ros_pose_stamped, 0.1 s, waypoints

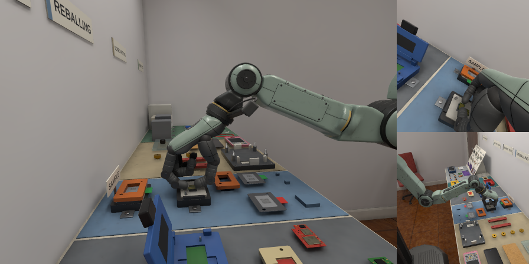R 690 -120 21, 0 9 -100, 98 -18 -2, 3, tips 22 40 129, 24 71 131, 8 53 85, -13 49 76. Base. Camera 764 299 234, -21 -96 -20, -98 22 -2
pose: {position: {x: 0.6900, y: -0.1197, z: 0.0206}, orientation: {x: -0.768, y: -0.639, z: -0.028, w: 0.036}}
gripper: {position: 0.0027}
thumb: {thumb_x: 0.0220, thumb_y: 0.0398, thumb_z: 0.1288}
index: {index_x: 0.0241, index_y: 0.0708, index_z: 0.1306}
middle: {middle_x: 0.0083, middle_y: 0.0525, middle_z: 0.0846}
ring: {ring_x: -0.0134, ring_y: 0.0486, ring_z: 0.0757}
base: {forward: 0.0000, left: 0.0000, turn_left: 0.000}

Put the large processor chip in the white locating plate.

pose: {position: {x: 0.6901, y: -0.1198, z: 0.0185}, orientation: {x: -0.768, y: -0.639, z: -0.028, w: 0.036}}
gripper: {position: 0.0015}
thumb: {thumb_x: 0.0221, thumb_y: 0.0413, thumb_z: 0.1286}
index: {index_x: 0.0242, index_y: 0.0696, index_z: 0.1303}
middle: {middle_x: 0.0082, middle_y: 0.0525, middle_z: 0.0851}
ring: {ring_x: -0.0135, ring_y: 0.0486, ring_z: 0.0772}
base: {forward: 0.0001, left: 0.0000, turn_left: 0.000}
